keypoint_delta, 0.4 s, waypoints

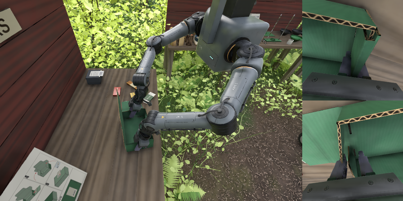R -122 810 658, -38 92 -9, 24 0 -97, 32. L -66 825 417, -34 94 -8, 22 0 -98, 13. Base. Camera 855, 1 72 70, 100 -2 0

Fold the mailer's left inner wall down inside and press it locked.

R493497504502503521512503480 L500501500498500513503501488 B500500500
